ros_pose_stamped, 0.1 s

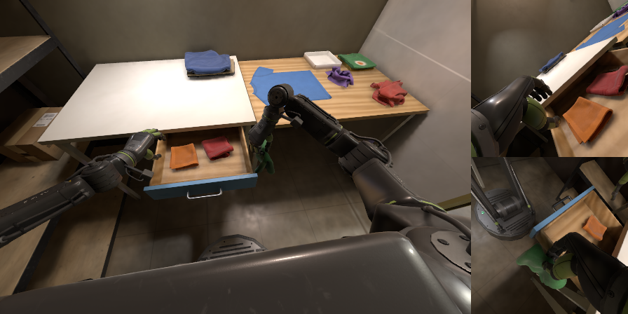R 458 -179 809, 0 -31 -95, -31 90 -29, 4, tips 18 40 123, 19 60 125, 4 58 125, -13 53 122, -27 55 109. L 503 222 846, 50 -18 -85, -80 28 -53, 50, tips 15 -14 124, 21 -79 125, 4 -79 126, -13 -80 122, -28 -82 109. Base. Head -8 55. Camera 94 -9 1314, 57 -8 -82, -14 -99 0
right_pose: {position: {x: 0.4579, y: -0.1787, z: 0.8093}, orientation: {x: 0.155, y: -0.976, z: 0.153, w: 0.025}}
right_gripper: {position: 0.0041}
right_thumb: {thumb_x: 0.0182, thumb_y: 0.0399, thumb_z: 0.1230}
right_index: {index_x: 0.0194, index_y: 0.0604, index_z: 0.1254}
right_middle: {middle_x: 0.0036, middle_y: 0.0577, middle_z: 0.1246}
right_ring: {ring_x: -0.0127, ring_y: 0.0532, ring_z: 0.1216}
right_little: {little_x: -0.0271, little_y: 0.0553, little_z: 0.1094}
left_pose: {position: {x: 0.5028, y: 0.2217, z: 0.8463}, orientation: {x: -0.555, y: 0.786, z: -0.223, w: 0.158}}
left_gripper: {position: 0.0504}
left_thumb: {thumb_x: 0.0149, thumb_y: -0.0139, thumb_z: 0.1242}
left_index: {index_x: 0.0209, index_y: -0.0793, index_z: 0.1251}
left_middle: {middle_x: 0.0039, middle_y: -0.0792, middle_z: 0.1257}
left_ring: {ring_x: -0.0128, ring_y: -0.0796, ring_z: 0.1217}
left_little: {little_x: -0.0276, little_y: -0.0817, little_z: 0.1094}
base: {forward: 0.0000, left: 0.0000, turn_left: 0.000}
head: {pan: -0.140, tilt: 0.959}

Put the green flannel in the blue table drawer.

right_pose: {position: {x: 0.4584, y: -0.1663, z: 0.8045}, orientation: {x: 0.156, y: -0.974, z: 0.161, w: 0.028}}
right_gripper: {position: 0.0000}
right_thumb: {thumb_x: 0.0184, thumb_y: 0.0633, thumb_z: 0.1115}
right_index: {index_x: 0.0196, index_y: 0.0427, index_z: 0.1185}
right_middle: {middle_x: 0.0046, middle_y: 0.0497, middle_z: 0.1216}
right_ring: {ring_x: -0.0126, ring_y: 0.0522, ring_z: 0.1216}
right_little: {little_x: -0.0271, little_y: 0.0543, little_z: 0.1094}
left_pose: {position: {x: 0.5027, y: 0.2216, z: 0.8464}, orientation: {x: -0.555, y: 0.786, z: -0.223, w: 0.158}}
left_gripper: {position: 0.0502}
left_thumb: {thumb_x: 0.0151, thumb_y: -0.0142, thumb_z: 0.1242}
left_index: {index_x: 0.0209, index_y: -0.0786, index_z: 0.1249}
left_middle: {middle_x: 0.0039, middle_y: -0.0798, middle_z: 0.1248}
left_ring: {ring_x: -0.0128, ring_y: -0.0795, ring_z: 0.1217}
left_little: {little_x: -0.0275, little_y: -0.0820, little_z: 0.1094}
base: {forward: 0.0001, left: 0.0001, turn_left: 0.000}
